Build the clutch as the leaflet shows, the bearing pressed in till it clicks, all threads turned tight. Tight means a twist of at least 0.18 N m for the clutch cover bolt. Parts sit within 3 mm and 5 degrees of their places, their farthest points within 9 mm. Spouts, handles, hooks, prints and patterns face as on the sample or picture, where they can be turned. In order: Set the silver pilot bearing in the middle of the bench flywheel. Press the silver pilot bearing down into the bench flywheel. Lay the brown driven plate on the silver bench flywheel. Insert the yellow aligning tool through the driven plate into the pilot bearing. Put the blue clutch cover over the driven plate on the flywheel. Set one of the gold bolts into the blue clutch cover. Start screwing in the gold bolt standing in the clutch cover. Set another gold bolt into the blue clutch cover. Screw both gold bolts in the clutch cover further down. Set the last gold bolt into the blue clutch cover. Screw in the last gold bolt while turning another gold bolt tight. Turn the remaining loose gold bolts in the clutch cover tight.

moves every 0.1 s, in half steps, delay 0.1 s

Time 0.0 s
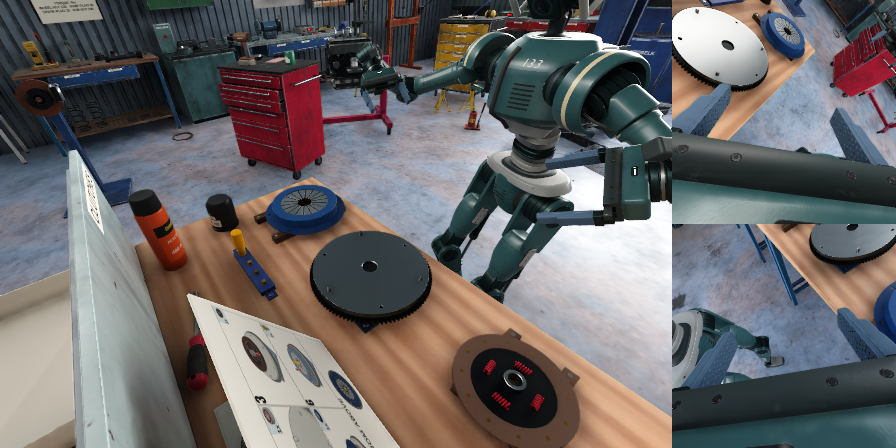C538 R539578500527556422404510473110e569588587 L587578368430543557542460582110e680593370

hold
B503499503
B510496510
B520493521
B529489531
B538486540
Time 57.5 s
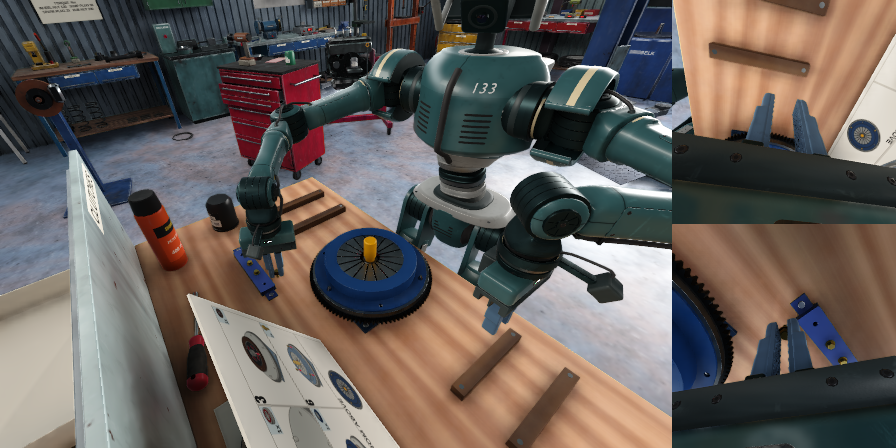C538 R461631374499600499402499479010e465570450 L555609324499600500417499444022e631561320

R601460455502482500500
R601458455500480498500
R598458454500480498500
R598458454500480500500
R600462453500480500500
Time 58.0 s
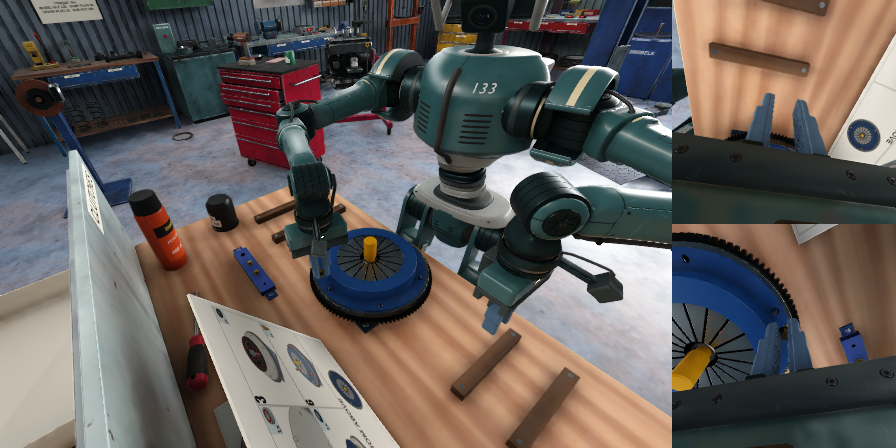C538 R488619361500600500408500462010e472566437 L555609324499600500417499444022e631561320

R600470453500482500500
R598484454500482500500
R584518464500482498500
R561548475498484498500
R533558489
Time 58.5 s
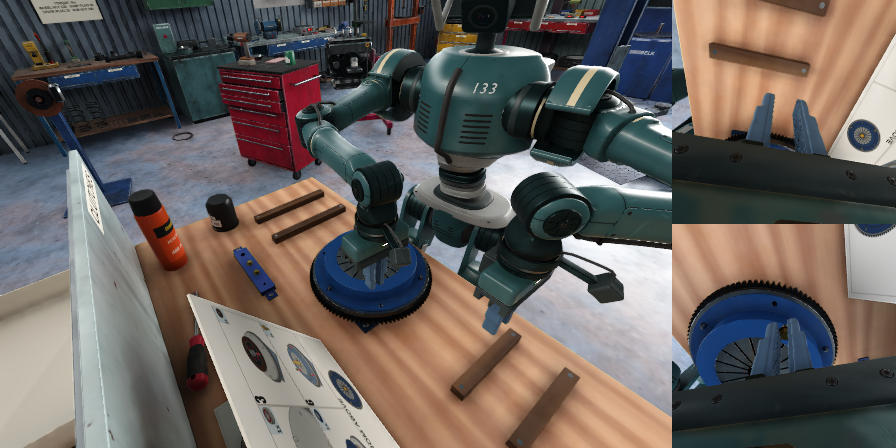C538 R513617350500600500416500446010e485563421 L555609324499600500417499444022e631561320

R512552502500498500500
R503530506
R500510502
hold
R498500500
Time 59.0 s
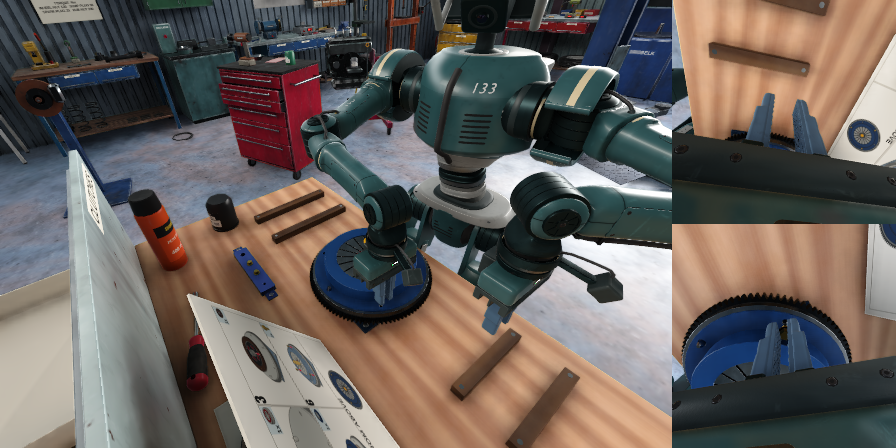C538 R516626350500600499417500444010e488569420 L555609324499600500417499444022e631561320

hold
hold
R500506500
R500512500
R500514500
R500512500
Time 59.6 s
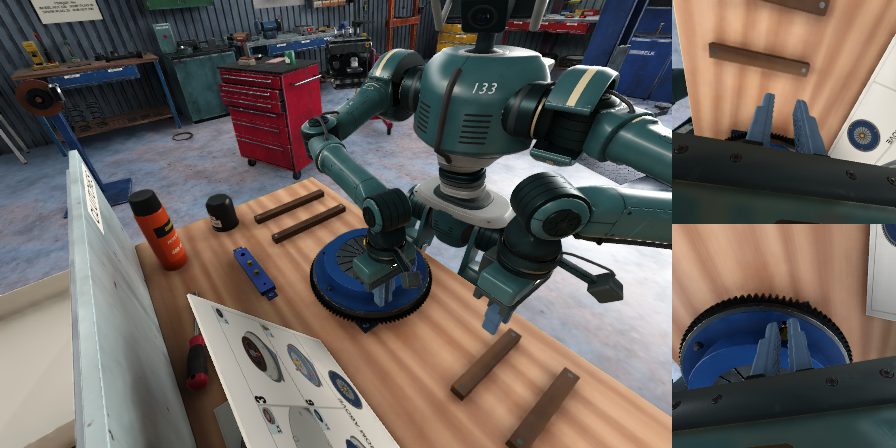C538 R516628350500600500417500444010e488569420 L555609324499600500417499444022e631561320

R500512500
R500512500
R500512500
R500512500500502500500
R498508498500514500500
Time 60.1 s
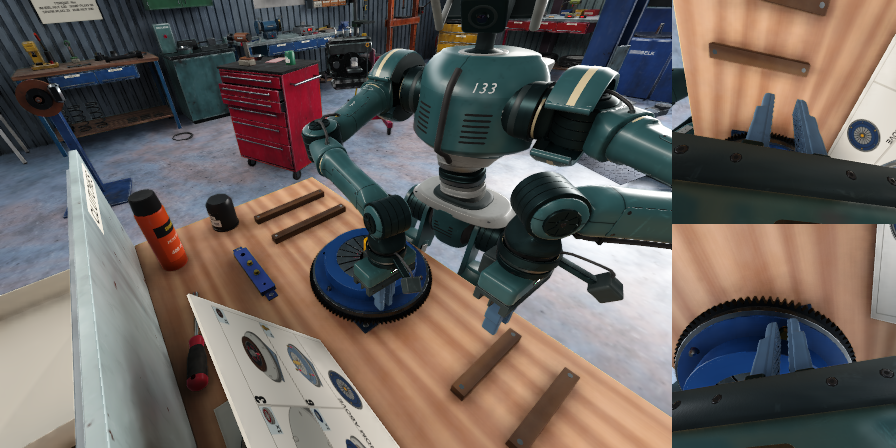C538 R517631350500600500417500444010e488571420 L555609324499600500417499444022e631561320

R496506499500530500500
R495506497500552500500
R493506497500572502500
R492506499500582502500
R492506499500586500500
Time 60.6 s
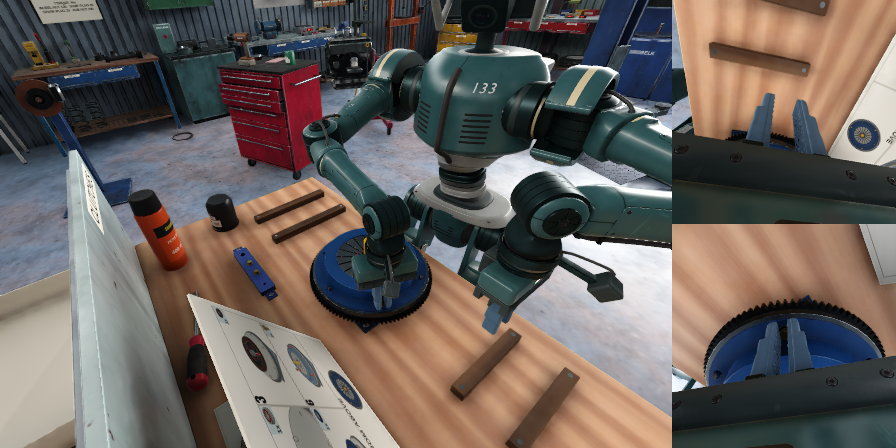C538 R516631350500600500401500486010e489572420 L555609324499600500417499444022e631561320

R492506499500582500500
R492506499500570502500
R494506499502542502500
R496506499500516500500
hold
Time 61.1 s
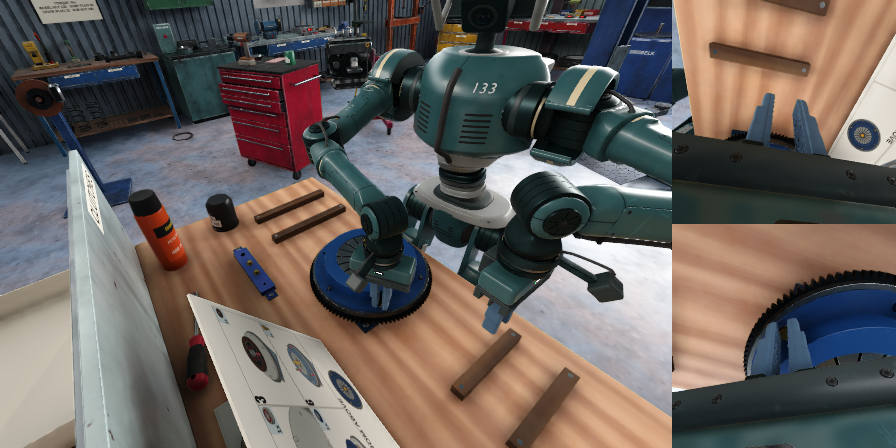C538 R515631350500600500409500541010e489573420 L555609324499600500417499444022e631561320

hold
R500500500500500500500
hold
hold
hold
R500500498500500500513
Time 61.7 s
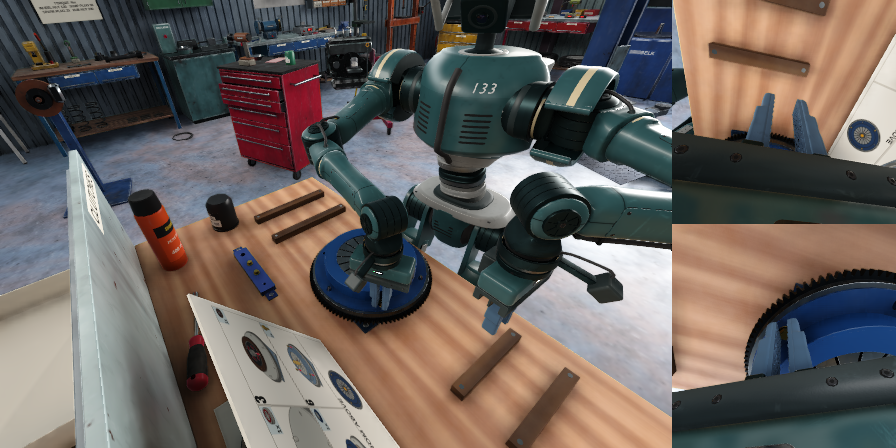C538 R515631350500600500409500542010e488573420 L555609324499600500417499444022e631561320

hold
hold
R500500500
hold
R499478496
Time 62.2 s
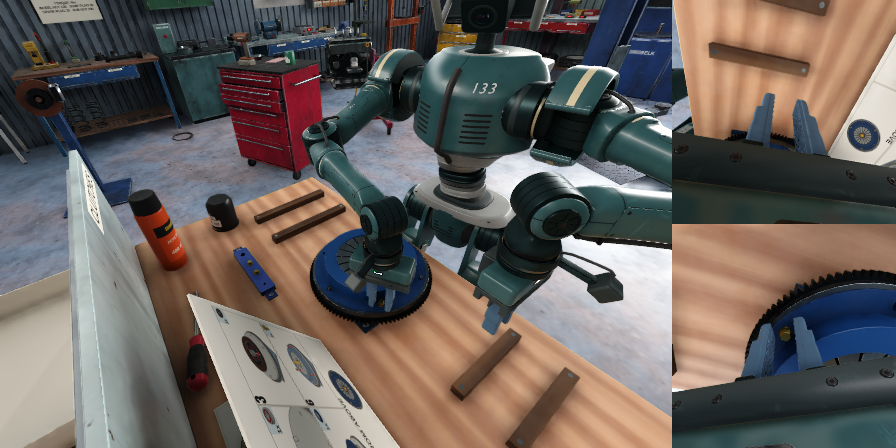C538 R515631350500600500409500542023e489573420 L555609324499600500417499444022e631561320

R498452488
R485436492500492500500
R468436505500480500500 L498502500
R447460522500462500500 L476506518
R431494538500448500500 L447514538
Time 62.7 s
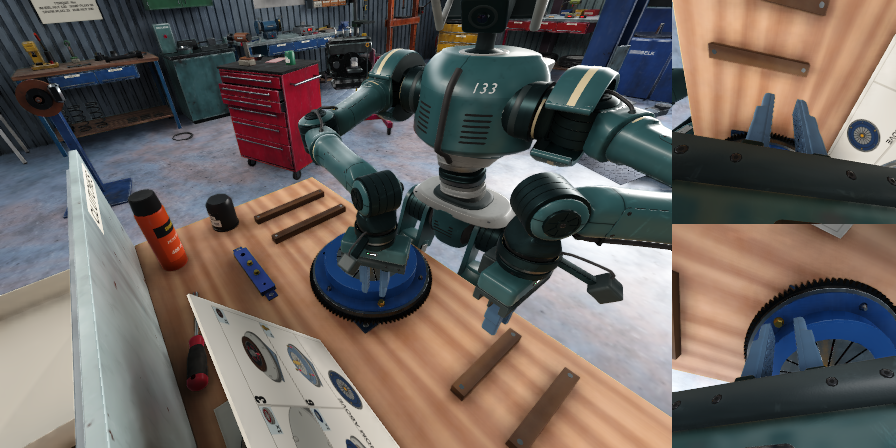C538 R512619349500600499406500535023e487566420 L555609324499600500417499444022e631561320

R416514548500446500500 L423520553
R409522553500450500500 L410522561
R407524556500450500500 L404524566
R409524557500446500500 L405526568
R409524555498444500500 L414526563
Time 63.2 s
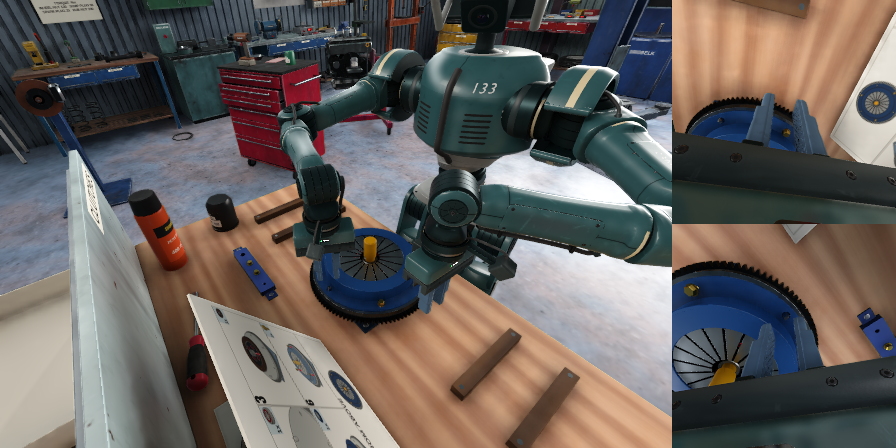C538 R486622363500600500402500482023e473566435 L532615340500600500417500444022e608565318

R409524555498442500500 L423526555e414508520
R407524554500442500500 L445532542
R409524553500442500500 L470536529
R409524555500446502500 L490526514
R409524555500450502500 L499510504
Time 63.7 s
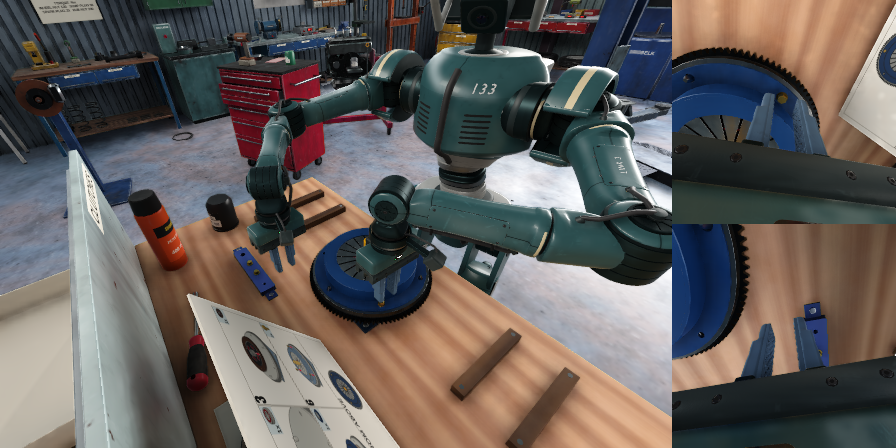C538 R461628378500600499425500434023e464568452 L517624352500600500417500444022e588569323

R416526550500454500500
R427528543500456500500 L500500500
R450530529500464502500
R470534516498474502500
R487526506500484500500
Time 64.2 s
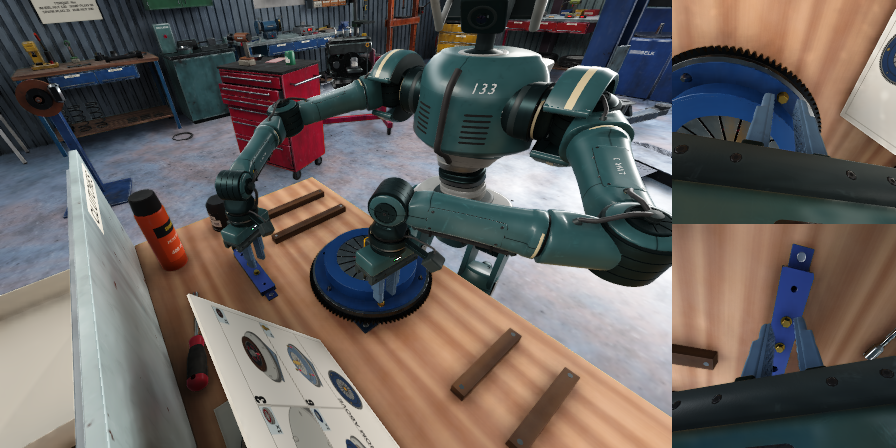C538 R442636390500600499455500410023e462570462 L517624352499600500417499444022e588570323

hold
hold
hold
R502512502498500500495 L500510500498494500493
R502524502 L500522500498488498500
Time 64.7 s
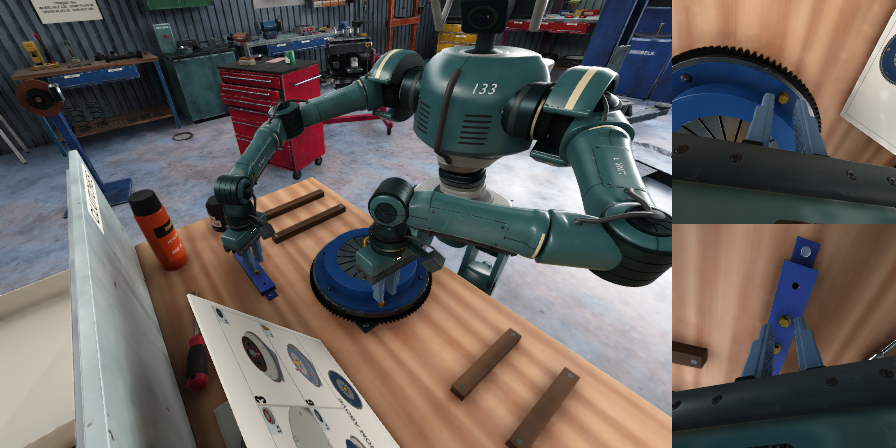C538 R441639390500600500460500408023e462572462 L517624352499600500417499444022e588570323

R500528502 L500526502
R500522498 L500524500
R502518500 L500520500
R500514500 L500516500
hold
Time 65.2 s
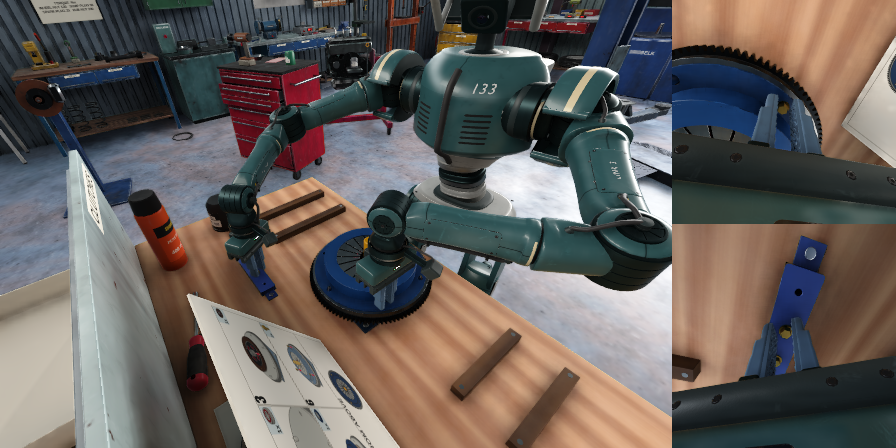C538 R442645390500600499460499408018e462574462 L517630352500600499420500440015e587573324

hold
L500500500
hold
R500500500500500500482 L500500500500504500485
L498500498500528500500
L496500499502558500500
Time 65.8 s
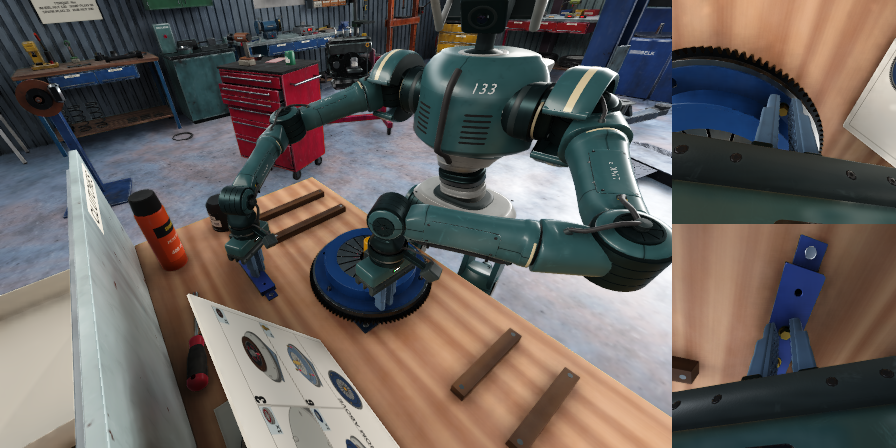C538 R441646390500600499460499408011e463575461 L517631352500600499418499443010e587573324

L496500499500586500500
L494500499500602500500
L494500501500606500500
L494500501500598500500
L496500503500562500500
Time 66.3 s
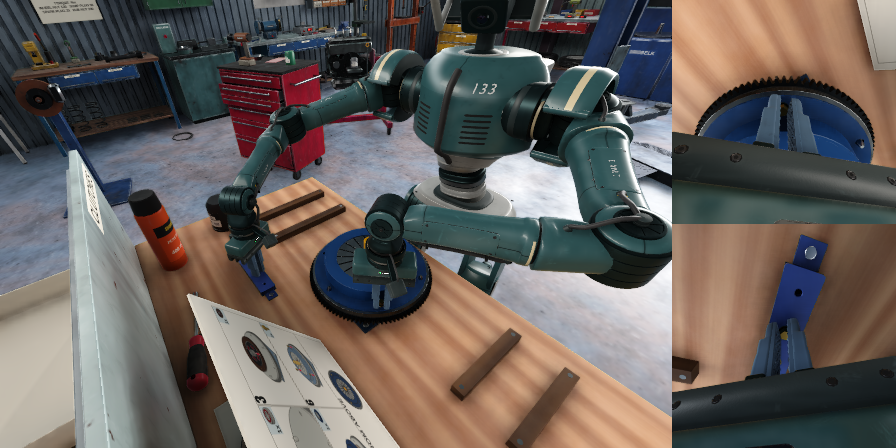C538 R441646390500600499460499408010e463575461 L516631352499600500401499516010e587572324

L500500502500522500500
hold
hold
R500482500 L502500500500474500510
R505462503500498500500 L504500499500444500506
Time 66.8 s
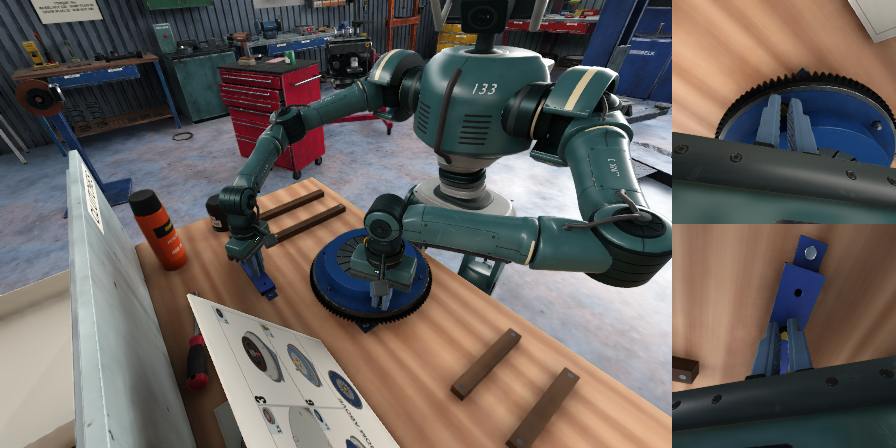C538 R441645390500600499460499408010e463575461 L515631352499600500409499540010e586571324

R528442512500486500500 L506500499500416500500
R554434523500472500500 L506500499500398500500e504504499
R576436534500462500500 L506500501500390502500
R591444540502456500500 L507500503500396502500
R597448541502454500500 L505500503500436500500
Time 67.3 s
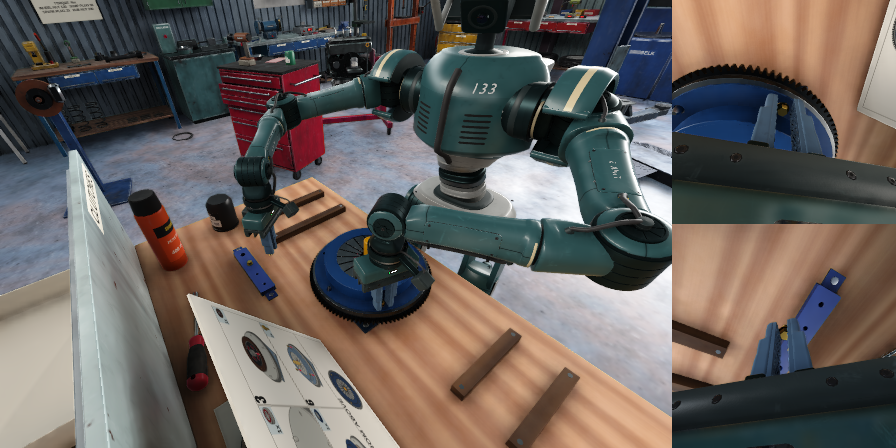C538 R454629396500600498481498402010e460568470 L517631352499600500410499456016e587573324

R597448541502454500500 L500500500500478500500
R597450541502454498500 L498500500500496500500
R596452539502452498500
R602458534502450500500e498480502 L500500500
R606468523502450500500e498480484
